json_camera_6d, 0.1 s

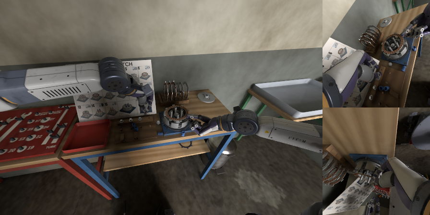R 133 47 544, -82 -41 40, -11 80 60, 0, tips 15 40 125, 17 53 126, 7 45 63, -10 43 56, -22 42 51. L -63 5 496, 0 76 66, -53 56 -64, 4, tips 15 -33 125, 16 -60 125, 7 -44 75, -10 -40 66, -21 -39 60. Base. Camera 1306, 0 -76 -65
{"right": {"position": [0.133, 0.047, 0.544], "rotation": [0.561, -0.448, 0.696, -0.105, 0.795, 0.597], "gripper": 0.000, "thumb": [0.015, 0.040, 0.125], "index": [0.017, 0.053, 0.126], "middle": [0.007, 0.045, 0.063], "ring": [-0.010, 0.043, 0.056], "little": [-0.022, 0.042, 0.051]}, "left": {"position": [-0.063, 0.005, 0.496], "rotation": [0.851, 0.343, -0.399, -0.526, 0.558, -0.642], "gripper": 0.004, "thumb": [0.015, -0.033, 0.125], "index": [0.016, -0.060, 0.125], "middle": [0.007, -0.044, 0.075], "ring": [-0.010, -0.040, 0.066], "little": [-0.021, -0.039, 0.060]}, "base": [0.000, 0.000, 0.000]}

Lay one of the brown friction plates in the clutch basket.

{"right": {"position": [0.133, 0.052, 0.548], "rotation": [0.567, -0.436, 0.699, -0.119, 0.796, 0.593], "gripper": 0.000, "thumb": [0.018, 0.051, 0.121], "index": [0.018, 0.044, 0.122], "middle": [0.007, 0.045, 0.063], "ring": [-0.010, 0.043, 0.056], "little": [-0.021, 0.042, 0.051]}, "left": {"position": [-0.063, 0.005, 0.496], "rotation": [0.851, 0.343, -0.399, -0.526, 0.558, -0.642], "gripper": 0.003, "thumb": [0.015, -0.033, 0.125], "index": [0.016, -0.060, 0.126], "middle": [0.007, -0.044, 0.075], "ring": [-0.010, -0.040, 0.067], "little": [-0.021, -0.039, 0.060]}, "base": [0.000, 0.000, 0.000]}
